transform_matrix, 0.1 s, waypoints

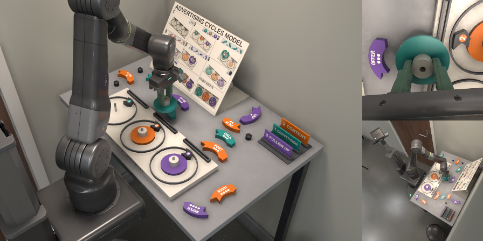R 453 141 100, 0 0 -100, -98 -20 0, 30. Base. Camera -210 -767 1040, 46 57 -68, 77 -63 0
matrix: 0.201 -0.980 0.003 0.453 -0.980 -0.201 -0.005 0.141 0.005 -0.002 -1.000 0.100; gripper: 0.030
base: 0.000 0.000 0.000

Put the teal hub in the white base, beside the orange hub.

matrix: 0.208 -0.978 -0.004 0.377 -0.978 -0.208 0.001 0.222 -0.001 0.004 -1.000 0.099; gripper: 0.021
